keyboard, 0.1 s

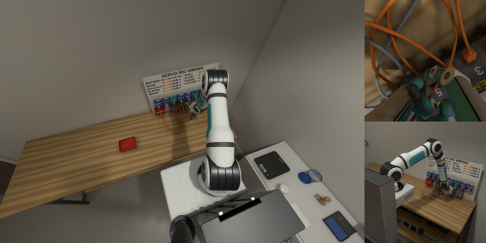R 87 895 766, -22 75 62, -25 -66 71, 35, tips 0 28 100, 10 -3 146, 16 19 107, -16 17 107, -10 -3 147. Camera 950, 0 83 56, 100 0 0

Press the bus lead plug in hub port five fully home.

> w2
